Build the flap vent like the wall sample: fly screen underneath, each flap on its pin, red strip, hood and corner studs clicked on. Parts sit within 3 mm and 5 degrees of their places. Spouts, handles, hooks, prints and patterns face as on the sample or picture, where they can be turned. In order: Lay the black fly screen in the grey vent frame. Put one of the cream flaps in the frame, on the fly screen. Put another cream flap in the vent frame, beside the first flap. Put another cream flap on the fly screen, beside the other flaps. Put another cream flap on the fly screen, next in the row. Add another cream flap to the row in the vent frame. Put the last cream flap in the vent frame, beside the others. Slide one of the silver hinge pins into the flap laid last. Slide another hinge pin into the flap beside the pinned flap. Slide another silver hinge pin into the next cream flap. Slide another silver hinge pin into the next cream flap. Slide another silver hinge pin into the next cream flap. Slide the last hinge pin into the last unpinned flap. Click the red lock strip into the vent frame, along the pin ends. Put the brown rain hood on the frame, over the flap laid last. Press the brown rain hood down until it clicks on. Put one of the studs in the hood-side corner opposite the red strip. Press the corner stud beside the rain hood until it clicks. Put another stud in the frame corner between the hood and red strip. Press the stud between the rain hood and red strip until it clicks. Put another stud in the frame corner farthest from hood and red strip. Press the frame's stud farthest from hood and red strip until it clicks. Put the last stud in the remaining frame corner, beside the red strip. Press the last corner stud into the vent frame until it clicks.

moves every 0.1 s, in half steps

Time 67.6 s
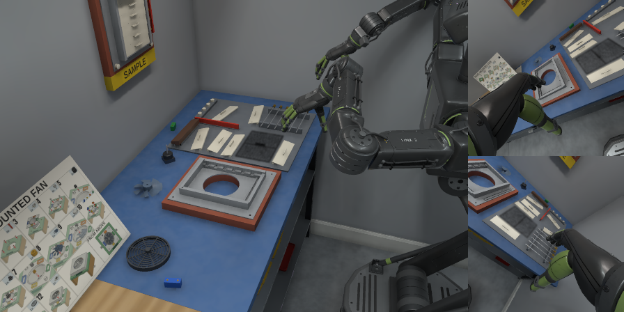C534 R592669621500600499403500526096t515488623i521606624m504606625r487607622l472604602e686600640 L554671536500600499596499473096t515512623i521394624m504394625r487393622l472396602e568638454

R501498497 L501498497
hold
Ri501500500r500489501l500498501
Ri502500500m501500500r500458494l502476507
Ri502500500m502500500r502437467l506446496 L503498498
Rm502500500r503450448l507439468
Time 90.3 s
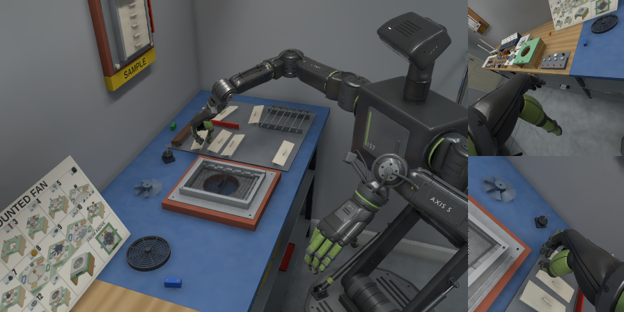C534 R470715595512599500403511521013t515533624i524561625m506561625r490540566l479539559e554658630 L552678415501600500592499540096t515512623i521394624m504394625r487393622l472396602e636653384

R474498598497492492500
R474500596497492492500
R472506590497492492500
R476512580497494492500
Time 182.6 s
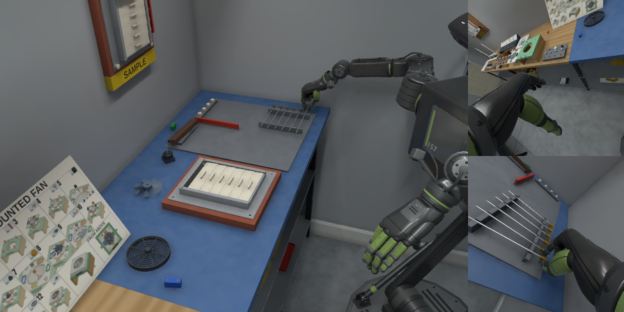C534 R577723668490599504408490537000t515535624i517557626m506544567r491540559l480538554e669663623 L581671408501600500595500532096t515512623i521394624m504394625r487393622l472396602e662646368

R437468469498500497500
R415480458498500497500
R406490454498500497500
R402494452498502497500e419496519
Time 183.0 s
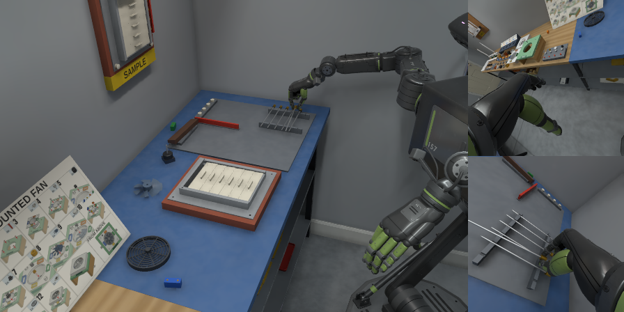C534 R561718660493600502407493537000t515535624i517557626m506544567r491540559l480538554e657658627 L581671408501600500595500532096t515512623i521394624m504394625r487393622l472396602e662646368

R402494452496502498500
R404494452496500498500
R404494452498500497500
R404494452498502497500
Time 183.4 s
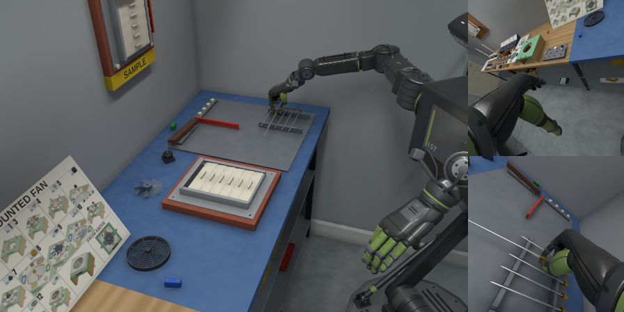C534 R542718651495600499407496538000t515535624i517557626m506544567r491541559l480538554e638656630 L581671408501600500595499531096t515512623i521394624m504394625r487393622l472396602e662646368

R404494452496502498500
R406494454496500498500
R404494452498500497500
R404494452498502497500
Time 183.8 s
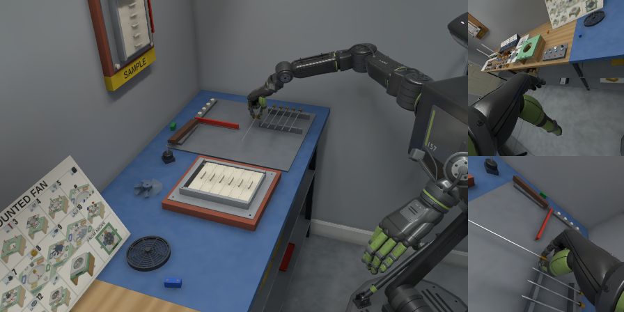C534 R518717639498600496408500539000t515535624i517557626m506544567r491541559l480538554e616653626 L581671408501600500595499532096t515512623i521394624m504394625r487393622l472396602e662646368

R409494452496502498500
R418496451496500498500
R428500449
R449506447500500500500
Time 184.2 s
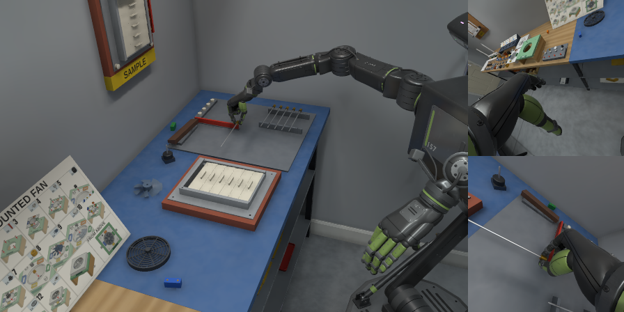C534 R500717628501600493408503539000t515535624i517557626m506544567r491541559l480538554e597652618 L581671407501600500595499532096t515512623i521394624m504394625r487393622l472396602e662646368

R469510446
R482506454
R488500463e482494488 Le500502500
R496498479
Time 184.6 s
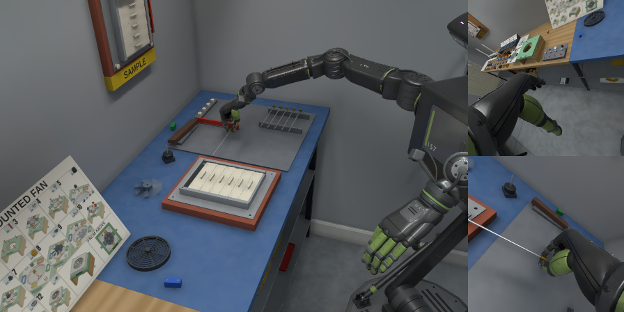C534 R494719618501600493408503539000t515535624i517557626m506544567r491541559l480538554e591652614 L581671408501600500595499532096t515512623i521394624m504394625r487393622l472396602e662646368

hold
hold
R503498501
R502498499
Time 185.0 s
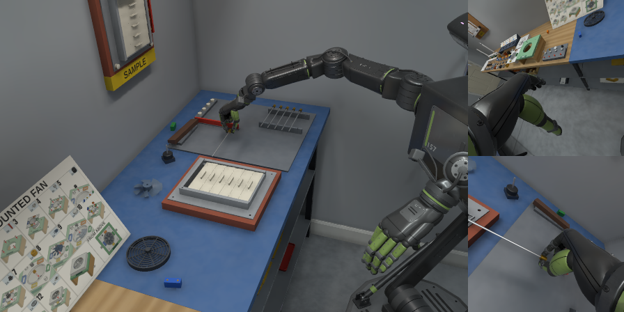C534 R494719617501600493408503539000t515535624i517557626m506544567r491541559l480538554e591652613 L581671408501600500595499532096t515512623i521394624m504394625r487393622l472396602e662646368

R501502494500504500500
R500508493502506499500
R499510491
R498510489502502499500
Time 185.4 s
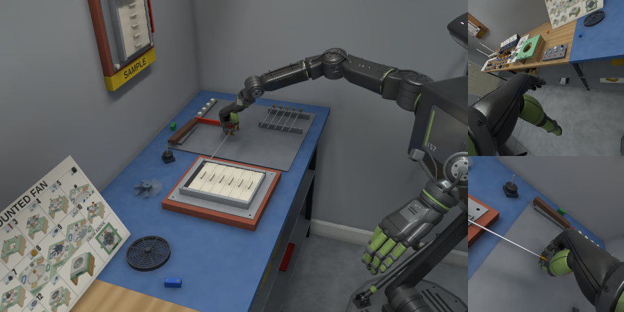C534 R494721616501600494409504541000t515535624i517557626m506544567r491541559l480538554e589652612 L581671407501600500595499532096t515512623i521394624m504394625r487393622l472396602e662646368

R499504491
R500500493
R501498494
hold
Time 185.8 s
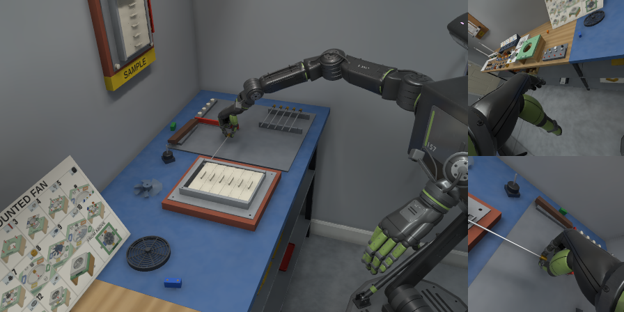C534 R493723615502600494409504542000t515535624i517557626m506544567r491541559l480538554e588652612 L581671408501600500595499532096t515512623i521394624m504394625r487393622l472396602e662646368

hold
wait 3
R504494499
hold
hold
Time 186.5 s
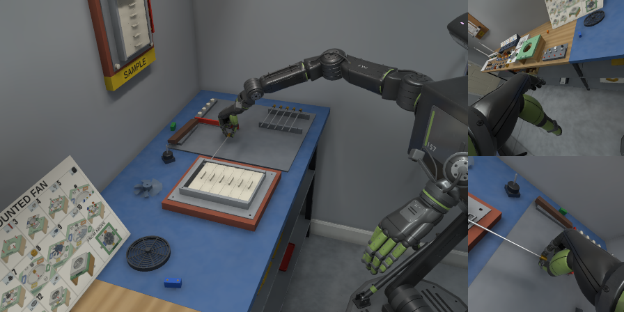C534 R493722615502600494409504542000t515535624i517557626m506544567r491541559l480538554e589652612 L581671408501600500595499532096t515512623i521394624m504394625r487393622l472396602e662646368

hold
R499494496
R499492491
R498492489
R499496491
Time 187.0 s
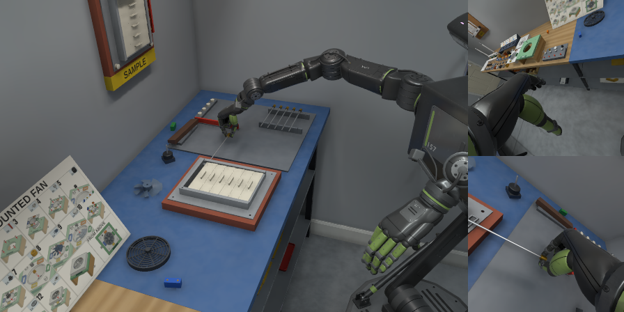C534 R493722614502600494409504542000t515535624i517557626m506544567r491541559l480538554e588652611 L581671408501600500595499532096t515512623i521394624m504394625r487393622l472396602e662646368

R500496493
R500496493
hold
hold
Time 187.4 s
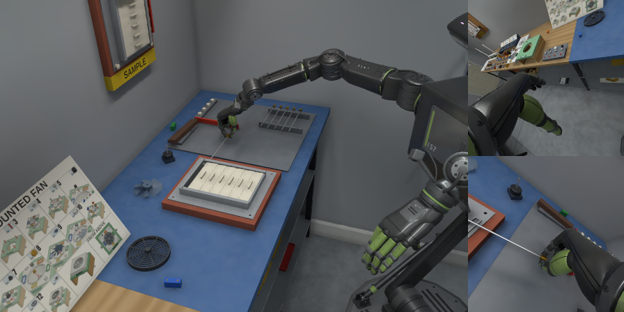C534 R492722612502600494409504542000t515535624i517557626m506544567r491541559l480538554e588652611 L581671408501600500595499532096t515512623i521394624m504394625r487393622l472396602e662646368

R503498498
hold
hold
R498498494498500501500
R497500488
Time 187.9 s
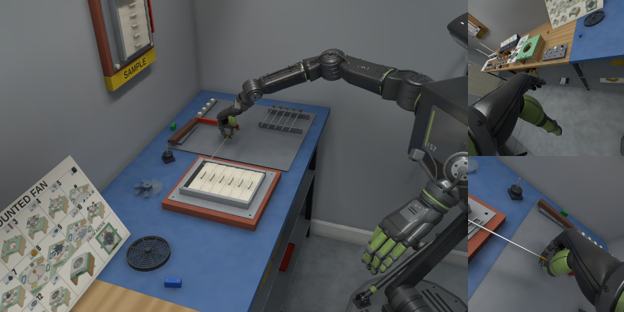C534 R492722612501600494409504542000t515535624i517557626m506544567r491541559l480538554e588652611 L581671408501600500595499532096t515512623i521394624m504394625r487393622l472396602e662646368

R496498483499500503500
R497496485
R499496491
hold
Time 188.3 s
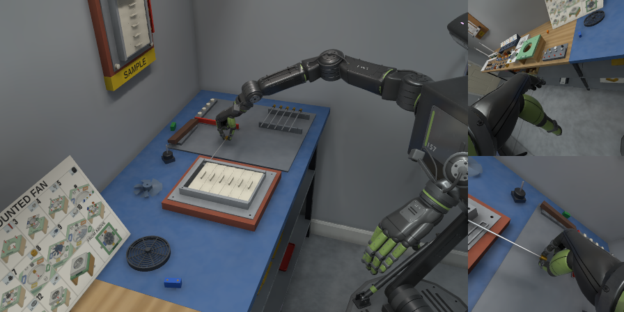C534 R491722609500600494409503542000t515535624i517557626m506544567r491541559l480538554e587652610 L581671407501600500595499532096t515512623i521394624m504394625r487393622l472396602e662646368

hold
R496496483
R488496463
R479496442
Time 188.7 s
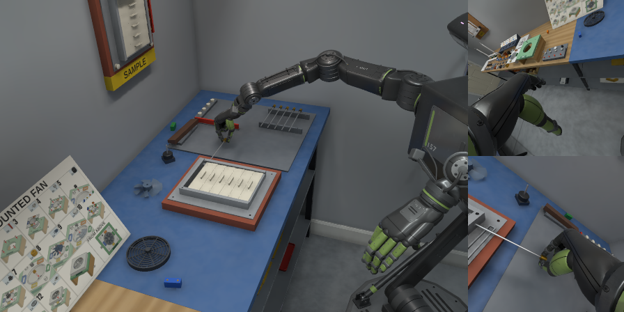C534 R489722604500600493409503542000t515535624i517557626m506544567r491541559l480538554e585652609 L581671408501600500595499532096t515512623i521394624m504394625r487393622l472396602e662646368

R475498428
R471496419e458494458
R469496415e457494452
R469494420e460498450
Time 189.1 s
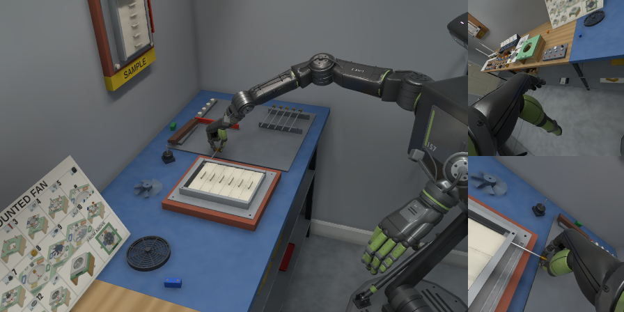C534 R482722586500600494409503542000t515535624i517557626m506544567r491541559l480538554e577652600 L581672407501600500595499532096t515512623i521394624m504394625r487393622l472396602e662646368

R475496428e465502454
R480494444e474500460
R487496458
R492496469
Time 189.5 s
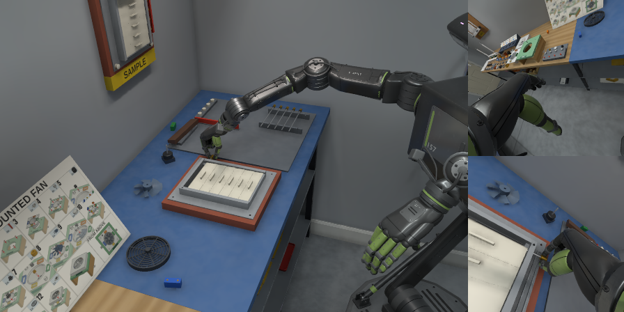C534 R478722577501600495410503543000t514535624i516557626m506544567r491541559l480538554e571652592 L581671408501600500595499531096t515512623i521394624m504394625r487393622l472396602e662646368

R493496471l500499500
R492496469i501493498
R490496466l499500500
R489496464i502492498
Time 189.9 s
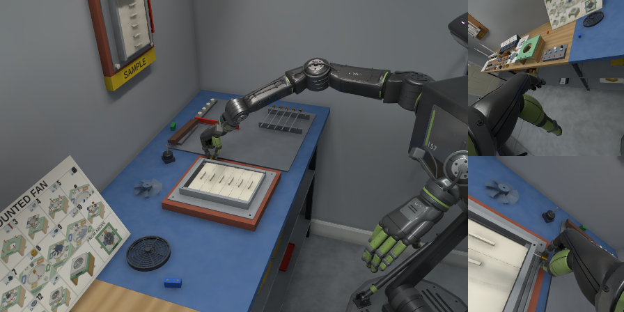C534 R478722577501600496410503544000t514536624i516558626m506544567r491541559l479538554e570652590 L581671408501600500595500531096t515512623i521394624m504394625r487393622l472396602e661647368

hold
R498500497500500500500 B500500500
Ri501495498
hold
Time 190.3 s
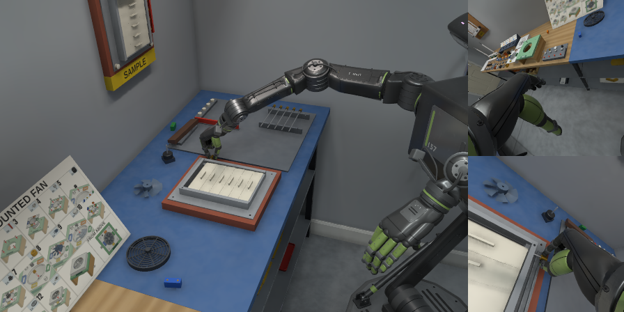C534 R478722577502600497411503545000t514536624i516557626m506544567r491541559l479538554e570652589 L581672407501600500595499531096t515512623i521394624m504394625r487393622l472396602e662647368

hold
Ri501495499
hold
Ri501495499
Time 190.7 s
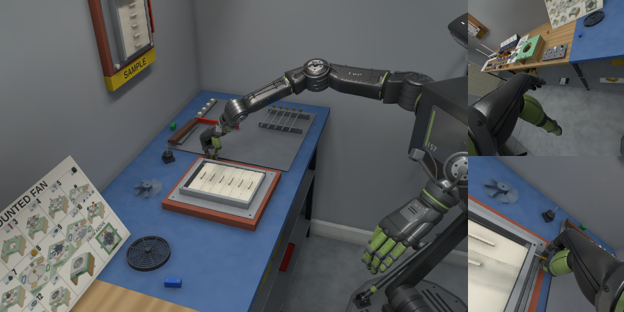C534 R478722577502600497411503545000t514536624i516558626m506544567r491541559l479538554e570652589 L581671408501600500595499531096t515512623i521394624m504394625r487393622l472396602e661647368

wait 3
Rt503510497i501496499
Rt501505499i500498500
Rt500499500i500501500
R499494496t500497500i500503500
